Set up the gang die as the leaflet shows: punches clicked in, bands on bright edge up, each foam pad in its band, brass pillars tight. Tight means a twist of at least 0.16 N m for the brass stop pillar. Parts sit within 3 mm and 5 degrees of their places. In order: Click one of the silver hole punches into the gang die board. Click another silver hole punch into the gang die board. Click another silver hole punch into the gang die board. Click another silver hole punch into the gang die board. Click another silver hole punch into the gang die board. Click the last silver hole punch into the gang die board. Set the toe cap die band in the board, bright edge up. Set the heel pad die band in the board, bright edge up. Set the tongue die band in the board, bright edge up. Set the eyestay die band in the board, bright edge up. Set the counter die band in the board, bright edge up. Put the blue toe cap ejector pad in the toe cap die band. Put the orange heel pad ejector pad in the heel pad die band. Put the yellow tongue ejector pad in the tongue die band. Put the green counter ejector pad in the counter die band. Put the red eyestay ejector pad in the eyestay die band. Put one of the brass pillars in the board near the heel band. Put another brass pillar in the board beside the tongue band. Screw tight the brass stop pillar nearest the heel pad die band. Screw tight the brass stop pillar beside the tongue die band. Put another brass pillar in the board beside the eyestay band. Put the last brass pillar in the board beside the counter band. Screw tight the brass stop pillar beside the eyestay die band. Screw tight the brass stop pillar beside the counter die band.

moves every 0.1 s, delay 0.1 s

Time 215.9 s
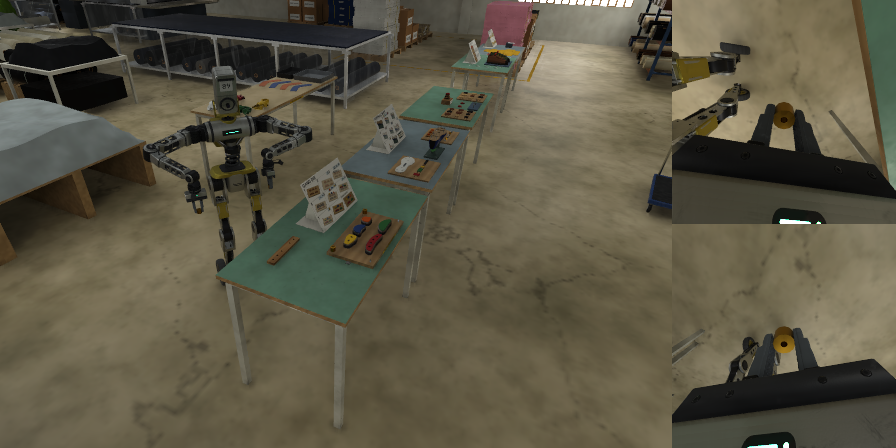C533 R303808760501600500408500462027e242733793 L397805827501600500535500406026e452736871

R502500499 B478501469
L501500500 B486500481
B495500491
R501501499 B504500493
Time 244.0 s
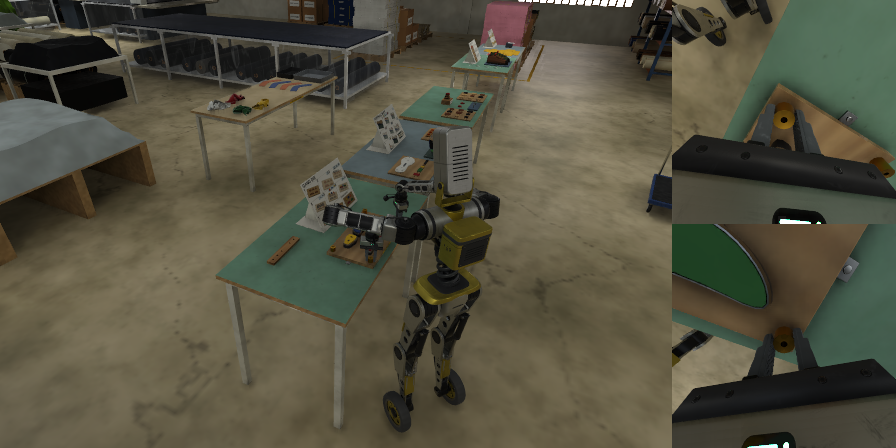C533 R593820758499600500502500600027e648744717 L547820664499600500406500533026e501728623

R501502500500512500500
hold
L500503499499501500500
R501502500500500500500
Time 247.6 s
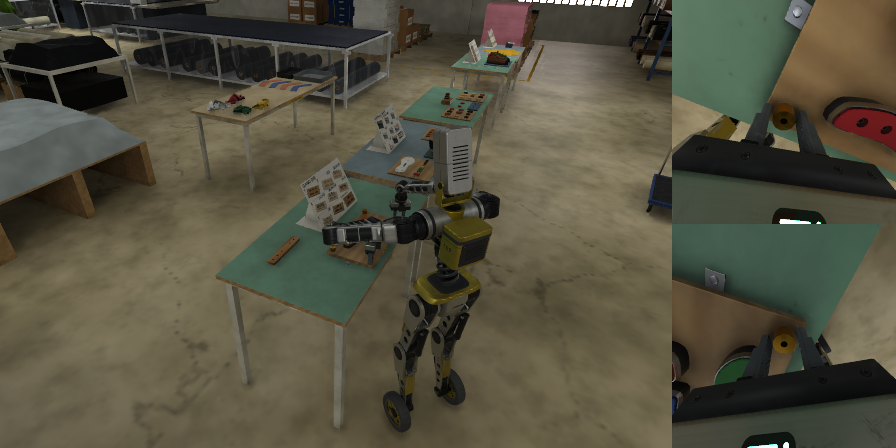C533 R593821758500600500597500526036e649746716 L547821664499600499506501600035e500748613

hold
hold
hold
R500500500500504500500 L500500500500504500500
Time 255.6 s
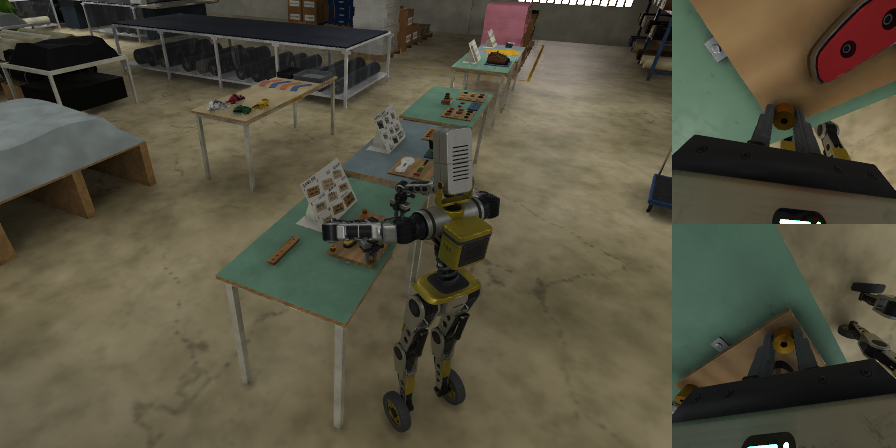C533 R593821758500600501551500414027e648745716 L547822664499600501598500519026e499743615

R500500500500559500500 L501500500498559499500
R500500500500559500500 L501500500499559499500
R500500500500559501500 L501500500499559499500e501491507
R500500500500559501500 L501500500499559499500
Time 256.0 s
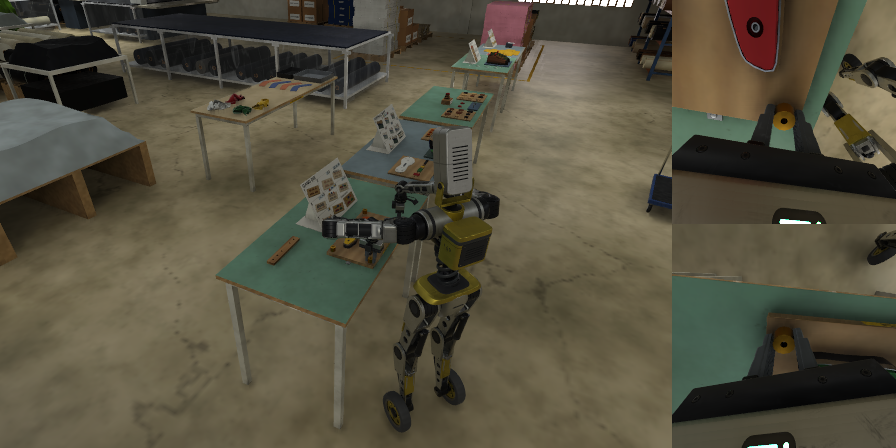C533 R593821758501600500465500406027e648746716 L547822664500600500577500436026e499740617

R500500500500559500500 L501500500498559499500
R500500500500559500500 L501500500498559500500
R500500500500559501500 L501500500499559500500e502492508
R500500500500559500500 L501500499498559500500
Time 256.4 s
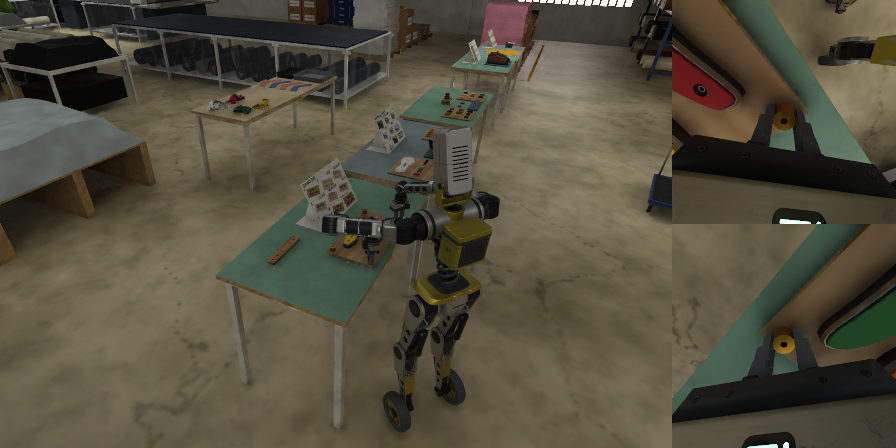C533 R593821758501600500402500478027e648746716 L547822664500600500488500401026e500737619

R500500500500559500500 L501500499498559500500
R500500500500559500500 L501500499498559500500e502492508
R500500500500559500500 L501500499498559500500
R500500500500559500500 L501500499498559500500e503489510
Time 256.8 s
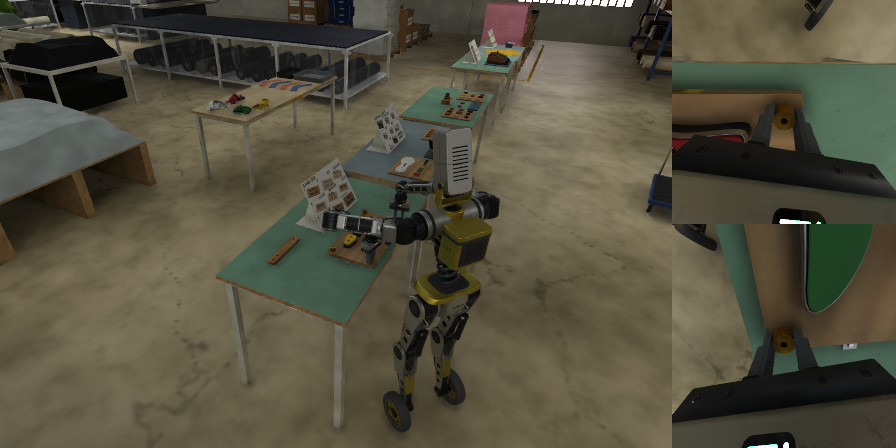C533 R593821758500600499415501553027e648746716 L547822664500600500422500438026e500733621

R500500500500559500500 L501500499498559500500
R500500500500558500500 L501500499498559500500
R500500500500558500500 L501500499499559500500
R500500500500559500500 L500500499499559500500
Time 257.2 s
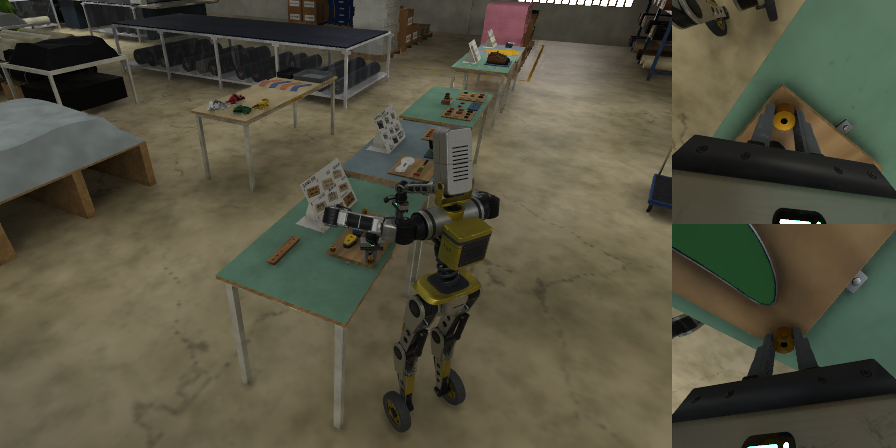C533 R593821758500600499497501600027e648746716 L547822664500600500405500532026e501730623

R500500500500555500500 L500500499499555500500e504491508
R500500500500535500500 L500500499499535501500
L500500499499513501500
R500500500500502500500
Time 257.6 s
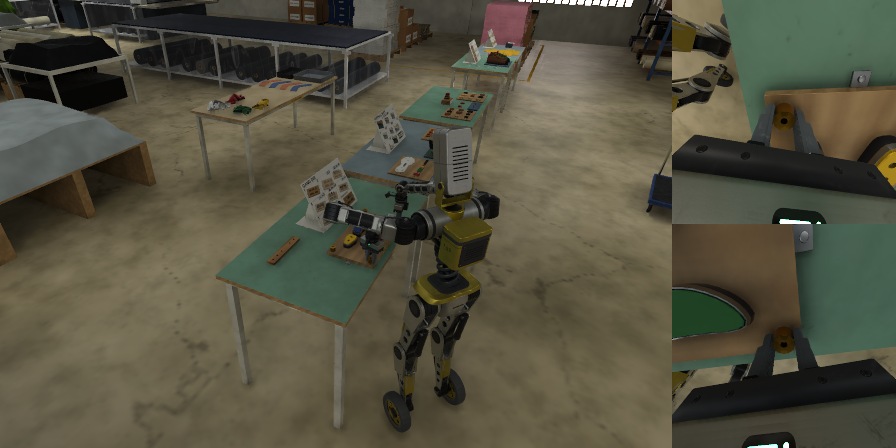C533 R593821758500600500538500592027e648746716 L547822664500600500427500568026e502727625

hold
R500500500500500500514 L500500499499500501515
R500500500500500500509 L500500499499500501509
hold
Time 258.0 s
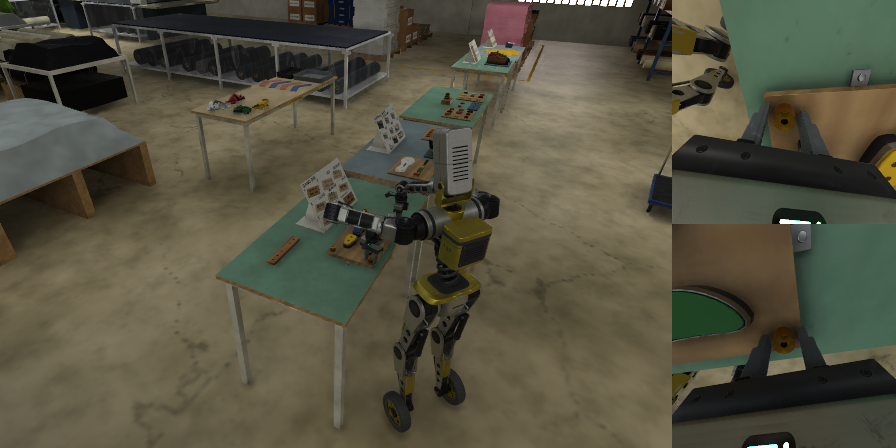C533 R593821758500600500539500592036e648746716 L547822664499600499427500568036e502727625

hold
R500500500500496500500 L500500501500496500500
R500500500500476500500 L500500500500480500500
R500500500500454500500 L500500500500463500500
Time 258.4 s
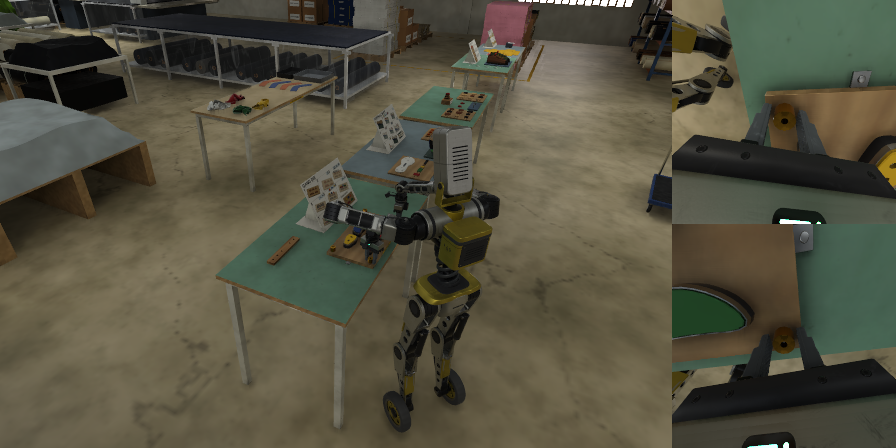C533 R593821758500600500524501597036e648746716 L547822664499600499419500558035e502728625

R500500499500444500500 L500500500500456500500
R500500499500442500500 L500500500500454501500
R500500500500442500500e500500499 L500500500500454501500e499505497
R500500501500442500500 L500500500501454500500
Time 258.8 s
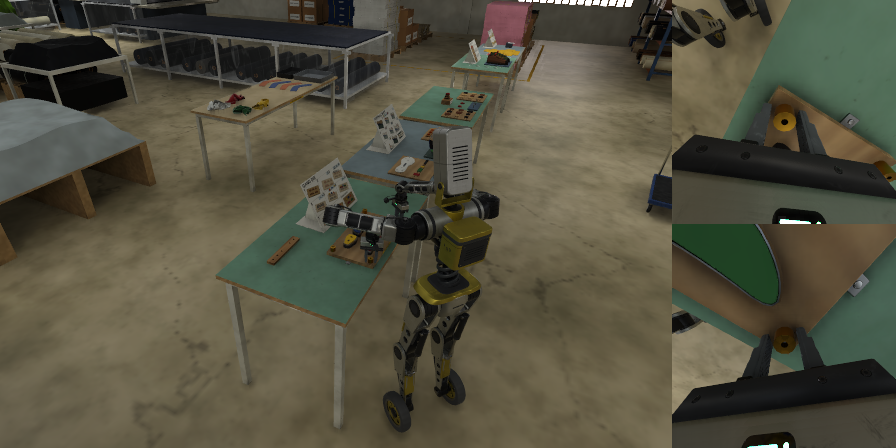C533 R593821758500600499443501582036e648746716 L547822664499600498400499494035e501731623

R500500500500442500500 L500500500500454500500
R500501500501442500500 L500500500500454500500
R500501500501442500500 L500500500500454501500e499505497
R501500500500442500500 L500500500500454501500
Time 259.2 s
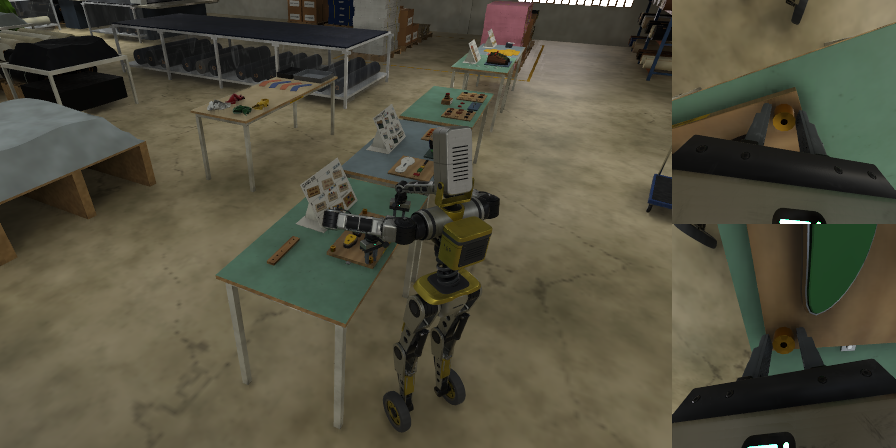C533 R593822758500600500400500509036e648746716 L547822664500600498427499432035e500734621

R500499500500442500500 L500500500500454500500
R500500500500446500500 L500500500501457500500
R500500500500466500500 L500501500500473500500e500502499
R500500500500488500465 L500500500500490500465
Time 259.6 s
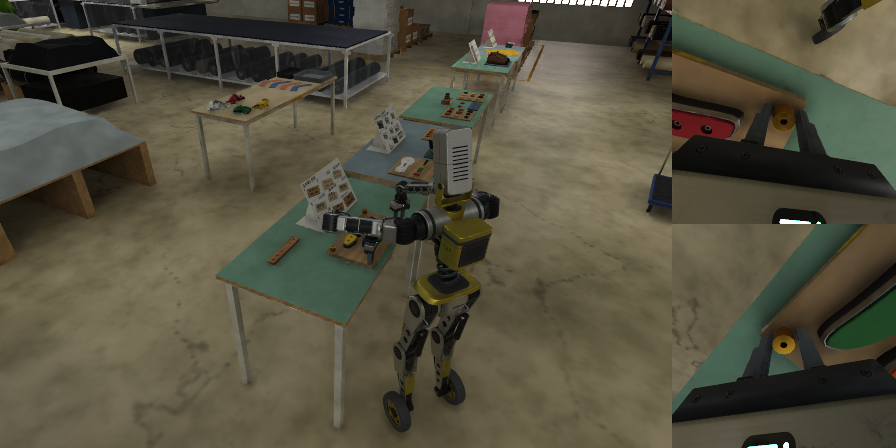C533 R593821758500600500419500441036e648746716 L547822664500600498476498403035e500736620

hold
hold
hold
R500500500500504500500 L500500500500504500500
R500500500500524500500 L500500500500524500500
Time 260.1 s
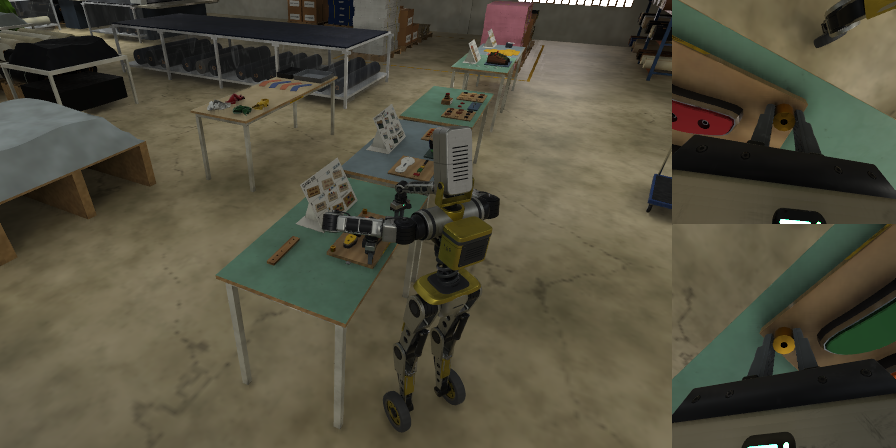C533 R593821758500600500420500440027e648746716 L547822664500600499477499403026e500736620

R500500500500545500500 L500500500500545500500
R500500500500554500500e499497500 L500500500500554500500e501492507
R500500500500556500500 L500500500500555500500
R500500500500557500500 L500500500499555499500
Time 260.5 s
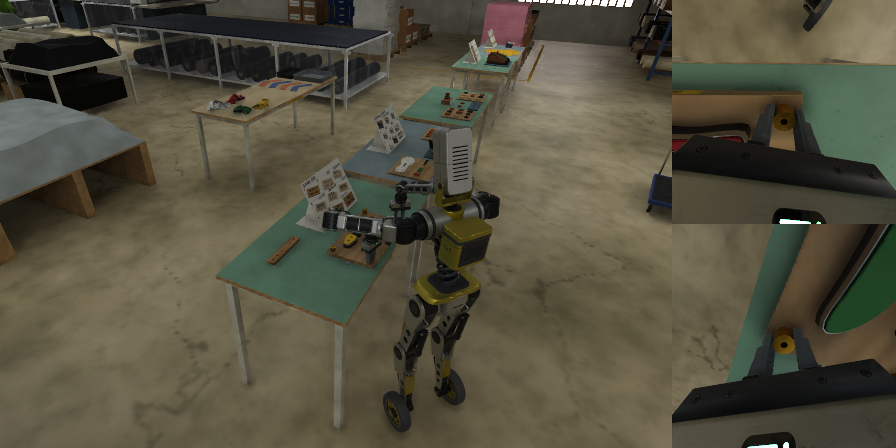C533 R593821758500600500400500501027e648745716 L547822664500600499423499437026e500733622

R500500500500557500500 L500500500499556499500
R500500500500557500500 L500500500500556500500e502492506
R500500500500557500500 L500500500500556500500
R500500500500556500500 L500500500499556499500
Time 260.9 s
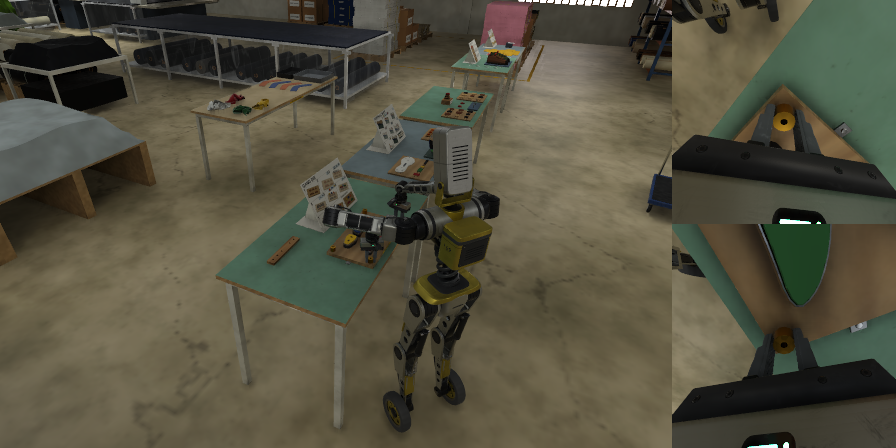C533 R593821758500600500435500576027e648745716 L547822664499600499401499515026e501730624

R500500500500553500500 L500500500499552499500e502491505
R500500500500534500500 L501500500499533500500
R501500500500514500500 L500500500500514500500
hold
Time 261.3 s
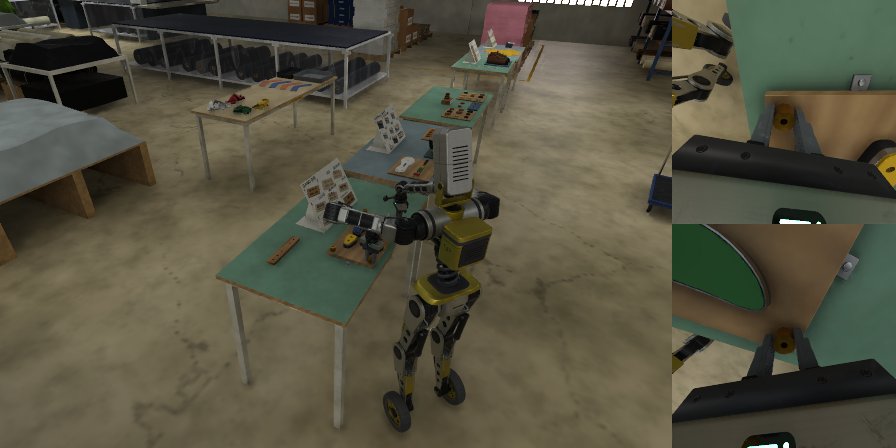C533 R593821758500600500489500599028e648745716 L547822664499600499426500567027e502727626

hold
R501500500500501500514 L500500499500501500514
R501500500500501500507 L500500499500501500507
hold
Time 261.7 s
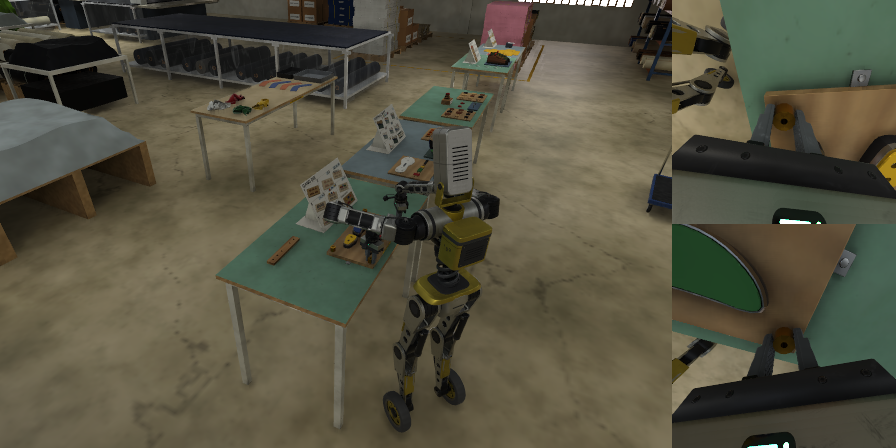C533 R593821758500600500490500599040e648745716 L547822664499600499426500568041e502727625

hold
R500497500
R500482500
R502466499
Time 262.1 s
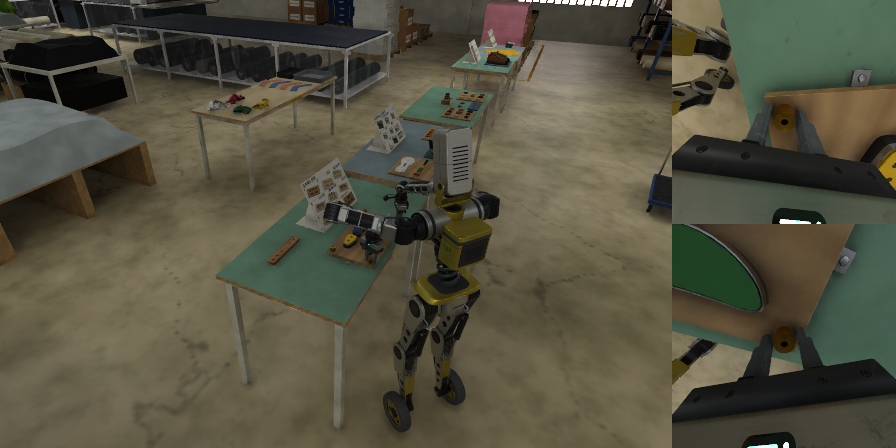C533 R594820758500600500491500600034e650744717 L547822664499600499427500568034e502727625

R513462490
R524467479499500500526e545473510
R528473477
R525477479
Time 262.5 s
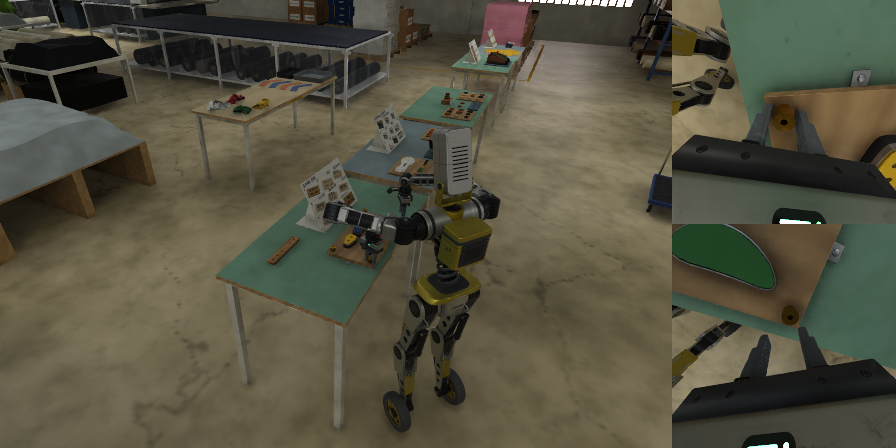C533 R600805753500600500491500600060e665733721 L547822664499600499427500568034e502727625

R515486487
R505495495
hold
hold
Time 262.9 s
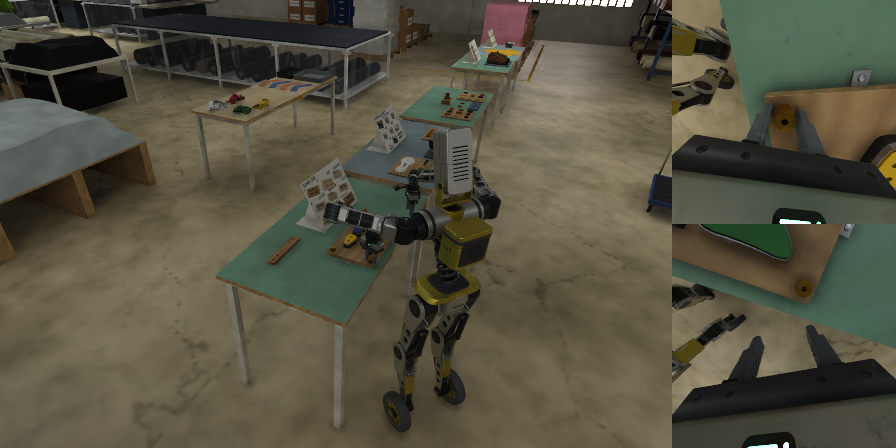C533 R606800748500600500491500600060e671730721 L547822664499600499427500568034e502727625

R500500500500500500500
hold
L500496500500500500508
L500486500500498500500
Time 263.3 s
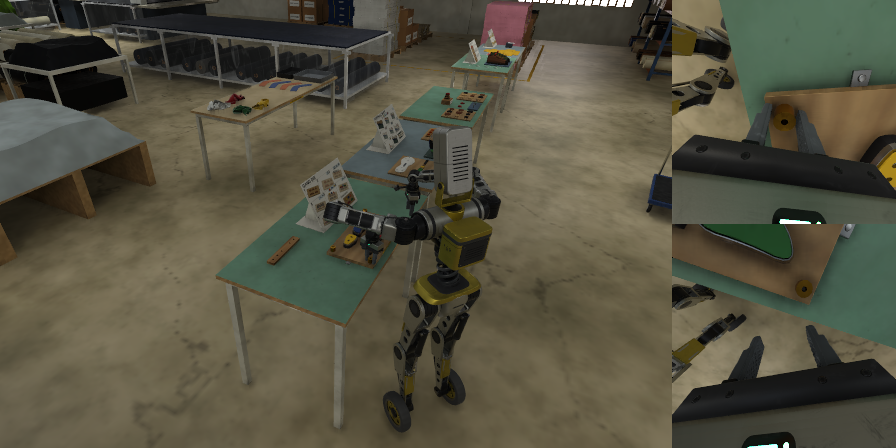C533 R606800748500600500491500600060e671731721 L547821664499600499427500568042e502727625

L499476499500495500510
L496468497500492500500
L491465493500489500508
L483467488500487500500
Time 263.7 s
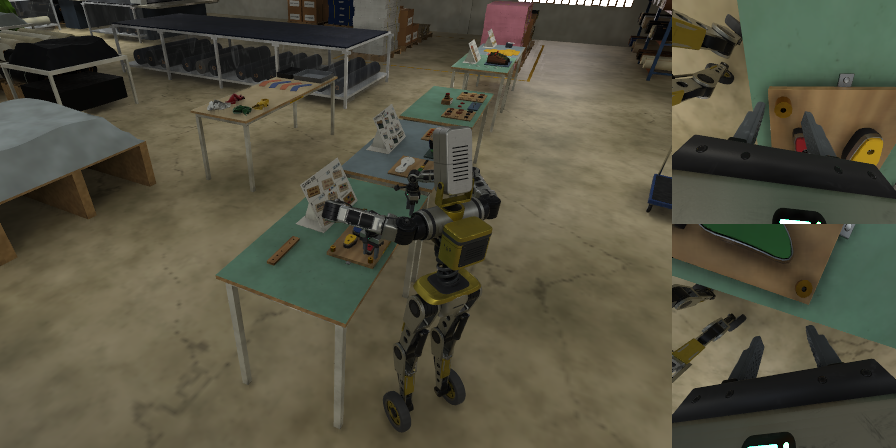C533 R606800748500600500491500600060e671731721 L545809662499600499420500559060e499721618

L477473485500487500500
L475482482499488500500e493503458
L478489484499491500500e496508465
L488496491
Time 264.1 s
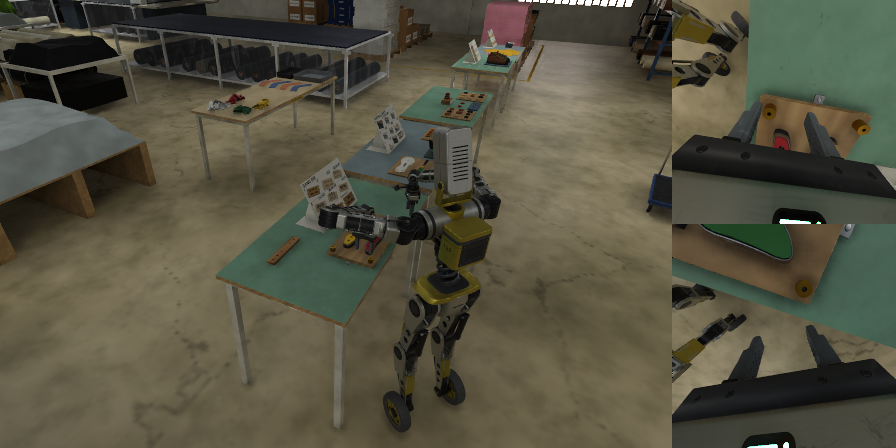C533 R606800748500600500491500600060e671730721 L535800655500600499410500545060e497721600

hold
L500500500
hold
R500500499
